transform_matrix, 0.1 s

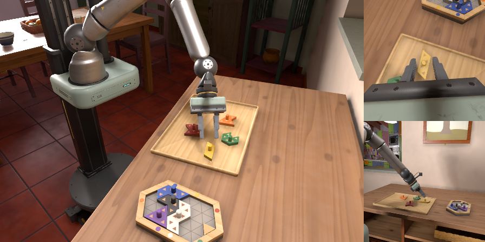R 630 71 70, 47 -45 -76, -69 -72 0, 36. Base. Camera 1028 -481 593, -56 60 -57, 73 68 0
matrix: 0.543 -0.694 0.473 0.630 -0.525 -0.720 -0.454 0.071 0.655 -0.002 -0.755 0.070; gripper: 0.036
base: 0.000 0.000 0.000

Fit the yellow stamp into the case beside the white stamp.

matrix: 0.544 -0.691 0.476 0.629 -0.524 -0.723 -0.450 0.077 0.655 -0.004 -0.756 0.066
